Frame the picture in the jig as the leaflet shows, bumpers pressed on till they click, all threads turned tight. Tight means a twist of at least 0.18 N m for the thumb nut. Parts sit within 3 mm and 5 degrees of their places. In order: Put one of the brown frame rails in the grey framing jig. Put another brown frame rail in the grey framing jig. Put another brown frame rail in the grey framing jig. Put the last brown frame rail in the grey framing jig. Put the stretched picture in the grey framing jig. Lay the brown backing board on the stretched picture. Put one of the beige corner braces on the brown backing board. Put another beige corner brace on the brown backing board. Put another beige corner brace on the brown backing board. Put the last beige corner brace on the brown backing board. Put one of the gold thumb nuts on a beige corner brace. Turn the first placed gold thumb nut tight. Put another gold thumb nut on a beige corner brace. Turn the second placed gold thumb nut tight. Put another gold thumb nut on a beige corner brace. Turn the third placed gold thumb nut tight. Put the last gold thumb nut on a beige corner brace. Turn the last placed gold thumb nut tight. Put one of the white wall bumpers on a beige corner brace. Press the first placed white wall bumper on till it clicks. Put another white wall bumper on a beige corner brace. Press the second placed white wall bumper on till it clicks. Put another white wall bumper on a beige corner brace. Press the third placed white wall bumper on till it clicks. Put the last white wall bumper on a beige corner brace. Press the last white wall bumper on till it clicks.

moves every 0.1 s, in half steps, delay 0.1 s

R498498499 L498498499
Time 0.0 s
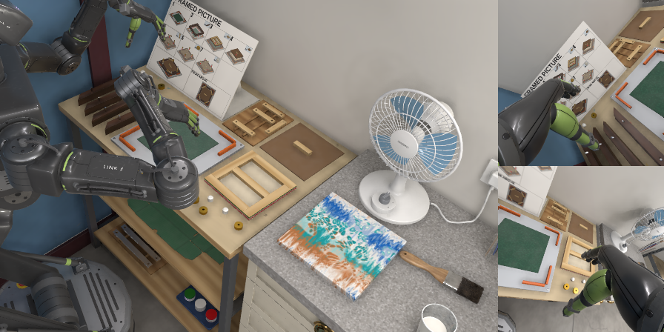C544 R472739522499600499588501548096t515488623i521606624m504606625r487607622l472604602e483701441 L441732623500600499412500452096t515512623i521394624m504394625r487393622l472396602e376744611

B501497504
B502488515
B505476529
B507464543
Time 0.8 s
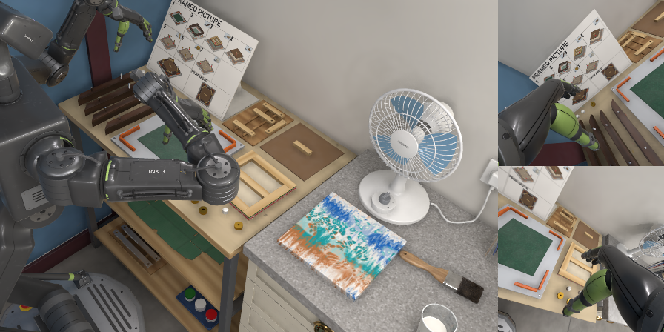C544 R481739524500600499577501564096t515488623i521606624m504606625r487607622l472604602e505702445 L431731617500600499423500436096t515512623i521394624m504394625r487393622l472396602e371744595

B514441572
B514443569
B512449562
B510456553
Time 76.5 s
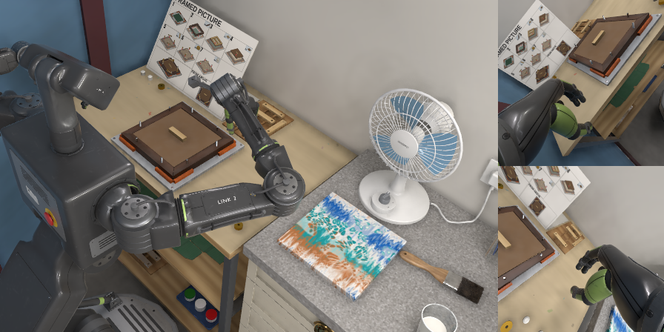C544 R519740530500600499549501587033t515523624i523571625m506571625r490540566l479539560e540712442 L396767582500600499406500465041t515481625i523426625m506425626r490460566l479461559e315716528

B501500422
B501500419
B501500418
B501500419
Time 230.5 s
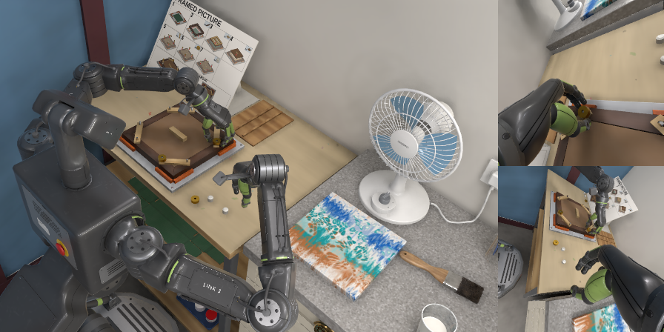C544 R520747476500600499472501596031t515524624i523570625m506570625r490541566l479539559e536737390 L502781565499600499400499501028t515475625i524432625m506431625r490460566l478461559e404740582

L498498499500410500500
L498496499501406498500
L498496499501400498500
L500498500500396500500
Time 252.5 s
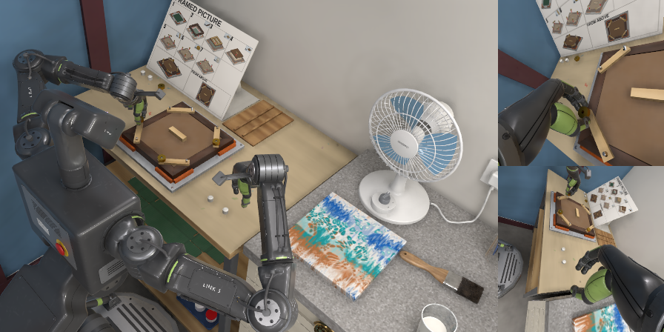C544 R520747476500600499472501596031t515524624i523570625m506570625r490541566l479539559e536738390 L439778583500600500496500400018t515471624i524439625m506438625r490458556l478459551e364734579

hold
L498500499
hold
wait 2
L500502500
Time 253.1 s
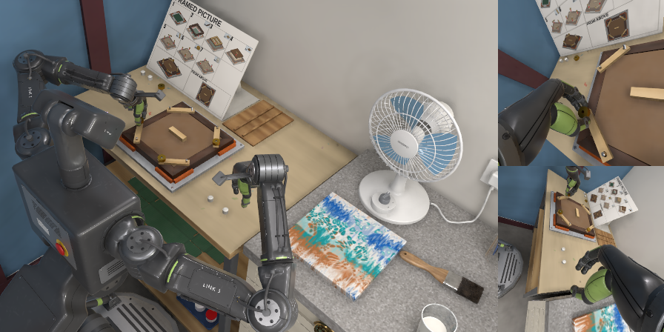C544 R520747476500600499472501596031t515524624i523570625m506570625r490541566l479539559e536738390 L439779583500600500496500400018t515471624i524439625m506438625r490458556l478459551e364734579

L500504500
L500506500
L498506499500504500500
L498502499500524500500
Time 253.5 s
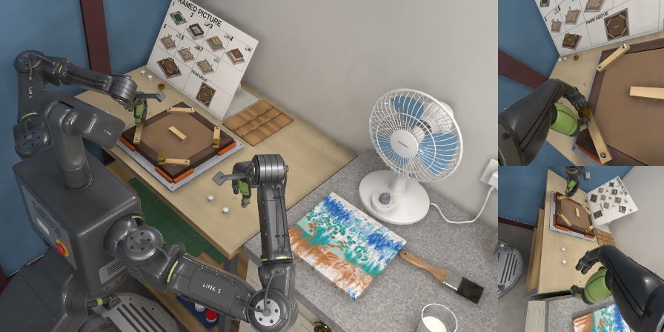C544 R520747476500600499472501596031t515524624i523570625m506570625r490541566l479539559e536738390 L439780583500600501495501400018t515471624i524439625m506438625r490458556l478459551e364734579

L500500500500548500500
L498502499498576499500
L498502499498596499500
L498502499500600500500
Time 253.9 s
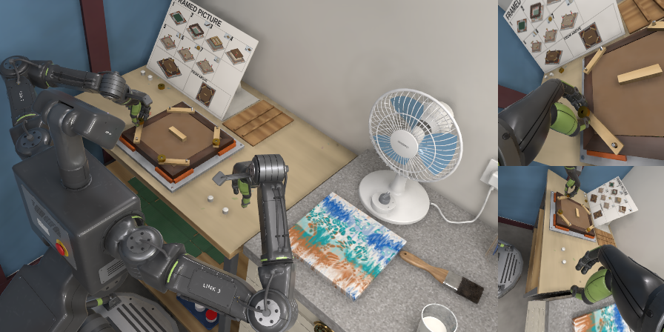C544 R520747476500600499472501596031t515524624i523570625m506570625r490541566l479539559e536738390 L439780583500600500454500411017t515470624i524438625m506438625r490458556l478459551e354737576

L500502497500598500500
L500502497498596499500
L500502497498592499500
L500502497498590499500
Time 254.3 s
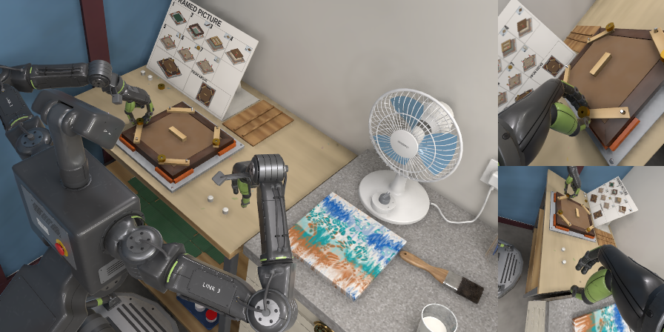C544 R520747476500600499472501596031t515524624i523570625m506570625r490541566l479539559e536738390 L439780583499600500407499463017t515470624i524438625m506438625r490458556l478459551e342742569

L500502497498592499500e515492507
L500502497498594499500
L500502497500598500500
L500502497499606502500
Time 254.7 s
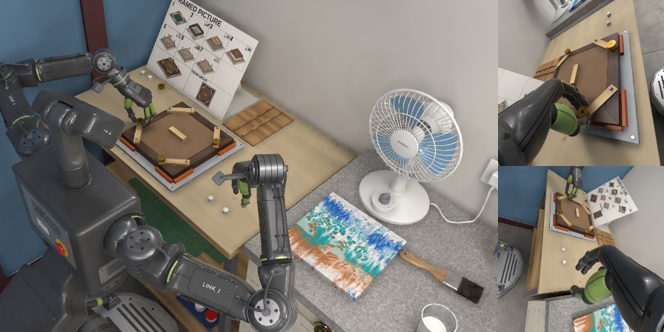C544 R520747476500600499472501596031t515524624i523570625m506570625r490541566l479539559e536738390 L439780583500600500408500539017t515470624i524438625m506438625r490458556l478459551e347740572

L500502497499614502500
L498502499499616502500
L498502499499610502500t500492498i499503500m500504499e592490532
L498500496499590502500t500498500i500501500m500501500
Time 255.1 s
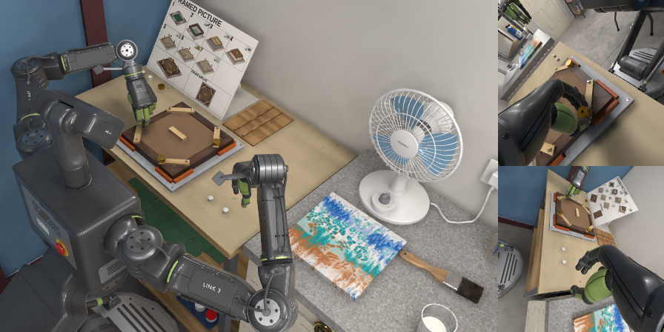C544 R520747476500600499472501596031t515524624i523570625m506570625r490541566l479539559e536737390 L439780583501600500467500594018t516471624i524438625m506438625r490458556l478459551e366739580

L498500496499556502500t500501500i500498500m500498500
L498500499500504503500t500503500i500496500m500496500
L498498499500454503500i500496500m500496500
L498496499499414502500
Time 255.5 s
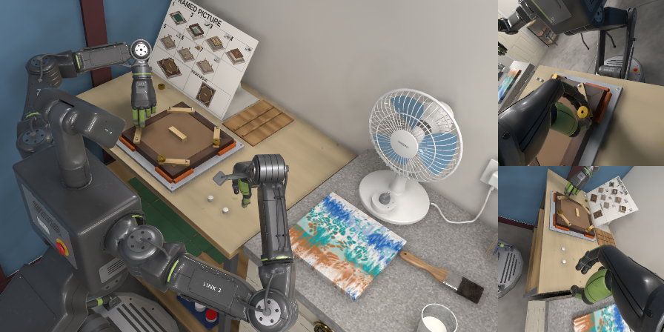C544 R520748476500600499472501596031t515524624i523570625m506570625r490541566l479539559e536737390 L439781583500600500474500597024t516474624i524435625m506434625r490458556l478459551e368739581

L497496500500392500500i500498500m500498500r500501502l500501502e406500467
L497496500500384500500i500498500m500498500l501502503
L498496499500386500500r500501506l501501505
L500496497501396498500r500501504
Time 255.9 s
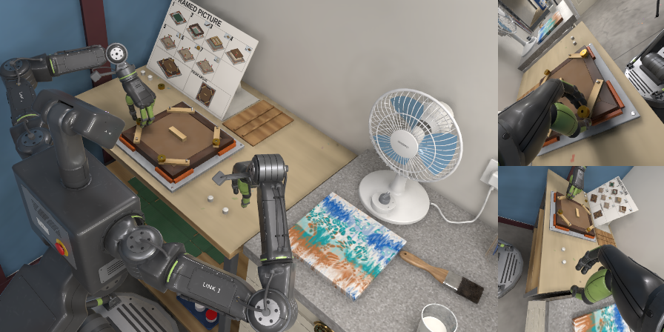C544 R520747476500600499473501596031t515524624i523570625m506570625r490541566l479539559e536738390 L439780583499600500412499547027t516474624i524433625m506432625r490459560l479461554e349740573

L500498497501402498500i500499500l500500502
L501498498500406497500t499500500r500500502l500500502
L501498498500410497500
L501498498500410500500r500500502l500500502
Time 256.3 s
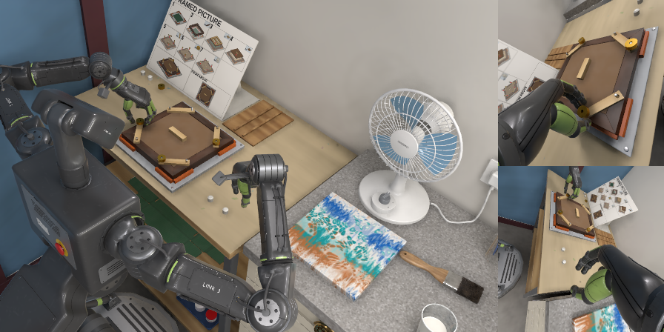C544 R520747476500600499472501596031t515524624i523570625m506570625r490541566l479539559e536738390 L439780583500600500401500486028t515474624i524432625m506432625r490460563l478461557e342742569

L500498500500408500500r500500502
L502498501500406500500r500500502l501500501
L500498500500402500500l501500501e554474532
L500498500500398500500
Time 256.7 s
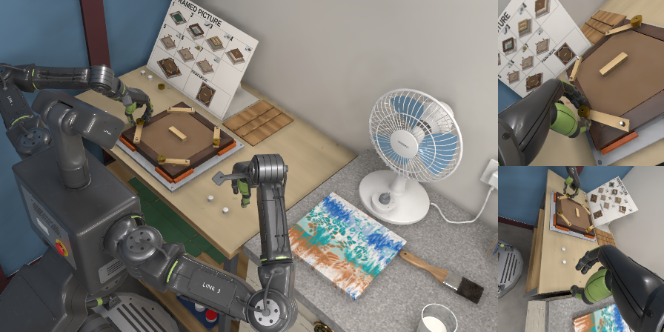C544 R520747476500600499472501596031t515524624i523570625m506570625r490541566l479539559e536738390 L439780582500600499439500421028t515474624i524432625m506432625r490460565l479461559e347739572

L502498501502402501500t500495500i500504500m501504500
L502500501500420503500
L500498500500456503500i500504500m500505500
L498498499499508502500t500501500i500505500m500505500
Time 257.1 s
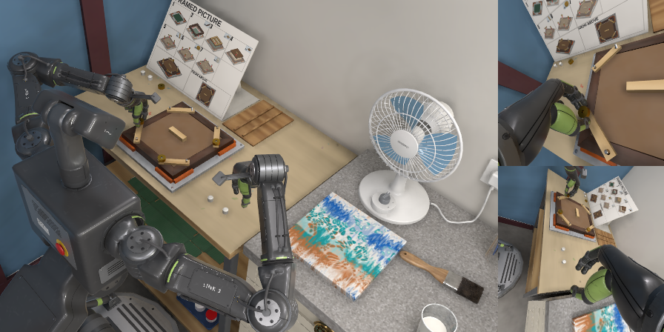C544 R520747476500600499472501596031t515524624i523570625m506570625r490541566l479539559e536738390 L439780583501600500488501401021t515471624i524435625m507435625r490460566l479461559e360735578

L497500500499554502500m499500500
L498500499499584502500t501495499i499501499m500501499
L500500497500598500500t501490497i499503498m500503498r500500498l500500498
L498500499500602500500t501486497i499505498m500506498r500500497
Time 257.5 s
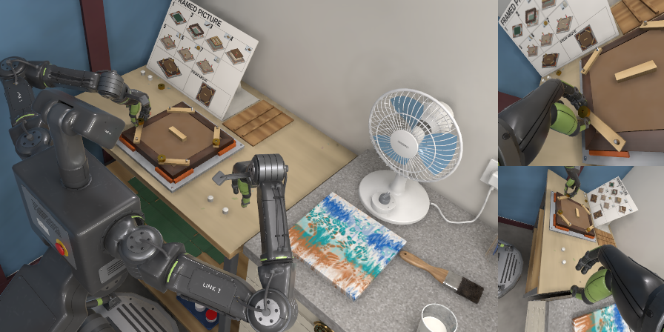C544 R520747476500600499472501596031t515524624i523570625m506570625r490541566l479539559e536738390 L439780583499600500440499420019t516470624i524437625m506436625r490460565l479461559e348739573

L498498499500598497500t500488497l501500497
L500498500500594497500m500507498r500500497
L500498500498590499500t499490497m500507497r500500497l501499498
L500498500498590499500l500500498
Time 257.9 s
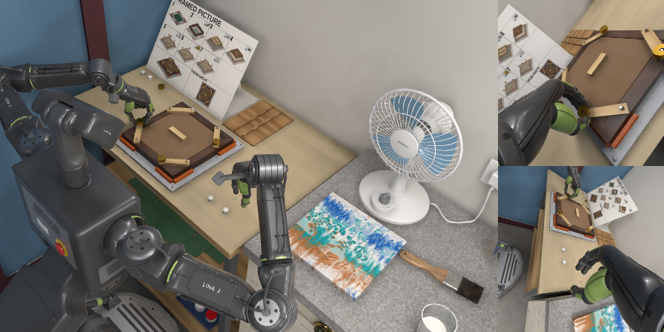C544 R520747476500600499472501596031t515524624i523570625m506570625r490541566l479539559e536738390 L439780583499600499402499478017t516469624i524437625m506436625r490460561l479460556e341742568

Re498500499 L500498500501592498500r500500497l500500498e523490516
L500498500501594498500
L500498500500600500500r500499497l500499498
L501500498500610500500
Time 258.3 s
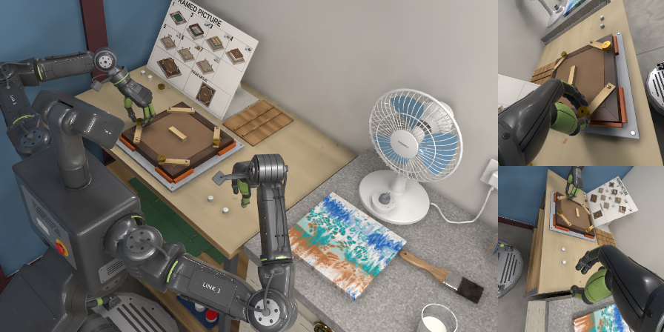C544 R520747476500600499472501596031t515524624i523570625m506570625r490541566l479539559e536738390 L439780583499600500411500546018t516469624i524437625m506436625r490460559l479460553e349740573

L501498498500616500500e592486542
L501498498500618500500m500506498r500499499l500500499
L501498498500602500500t500495499i500502500m500503499
L500498497500578500500t500501500i500499500m500499500r500500501l500500501
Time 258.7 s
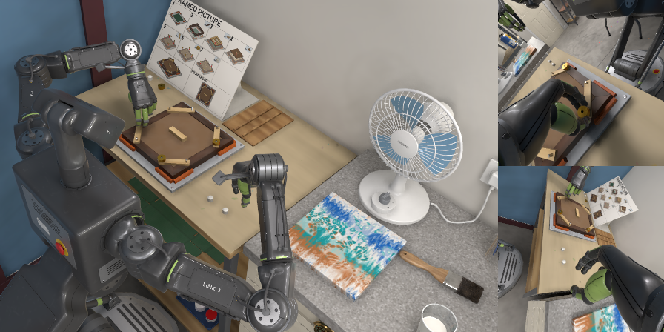C544 R520747476500600499472501596031t515524624i523570625m506570625r490541566l479539559e536738390 L439780583500600499474501596018t516470624i524437625m506437625r490458557l478459552e368738581

L500498497500548500500t500502500i500497500m500497500r500501501l500500501
L498498499502520501500t499503500i500496500m500496500
L498500499i500497500
hold
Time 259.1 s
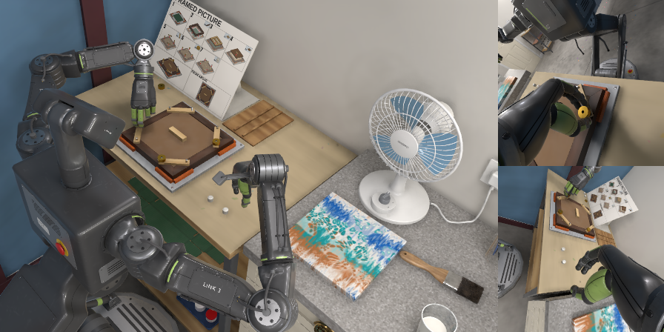C544 R520747476500600499472501596031t515524624i523570625m506570625r490541566l479539559e536738390 L439780583500600499495501600025t516473624i524434625m506433625r490459558l478460553e373738582

hold
hold
L498498499500476500500e482494496
L498498499500448500500
L497498500500418500500
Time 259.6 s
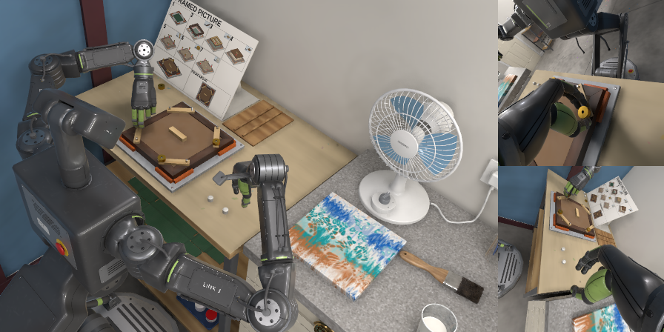C544 R520748476500600499472501596031t515524624i523570625m506570625r490541566l479539559e536738390 L439780583499600500483500599026t515474624i524433625m506432625r490459558l478460553e369738581

L497498500500396500500r500500502l500500502
L496498499501386498500t500501500i500499500r500502503
L498496499501386498500m500499500r500500505l501502503
L500496497501392498500r500500504l501502503
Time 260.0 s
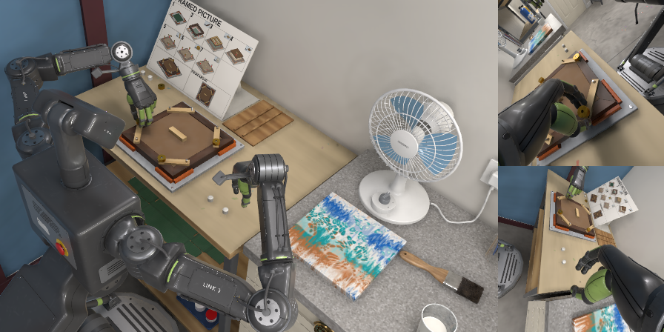C544 R520747476500600499472501596031t515524624i523570625m506570625r490541566l479539559e536738390 L439781583499600500419499559027t515474624i524433625m506432625r490461561l478460555e350740574

L501496498501400498500r500499503l501501503
L501498498500408497500r500500502
L501498498498410499500r500500502l500500502
L501498498500410500500
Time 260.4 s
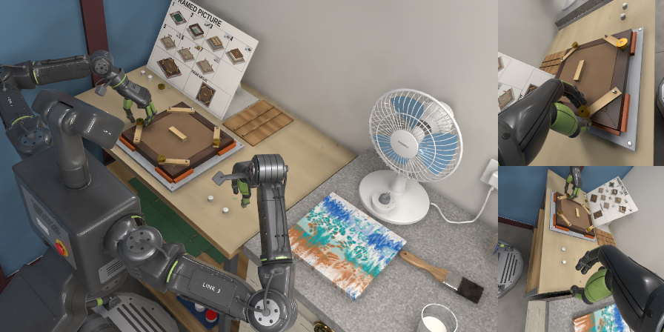C544 R520747476500600499472501596031t515524624i523570625m506570625r490541566l479539559e536738390 L439780583500600500400500498028t515474624i524432625m506431625r490460564l479461558e342742569

L500498500500410500500e508490503
L500498500500408500500
L502498501500406500500
L503500500500400500500e570472540
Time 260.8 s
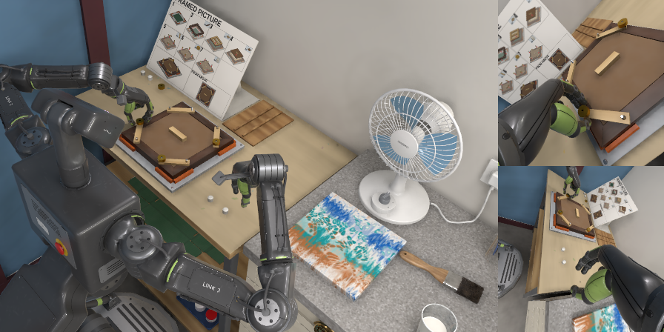C544 R520747476500600499472501596031t515524624i523570625m506570625r490541566l479539559e536737390 L439780583500600499423499437028t515474624i524432625m506431625r490460566l479461559e343740570

L502498501502400501500t500495500i500504500m500505500
L500498500502416501500
L500500500500442503500t500495500m500505500
L498500499500492503500t500501500i499504500m500505500
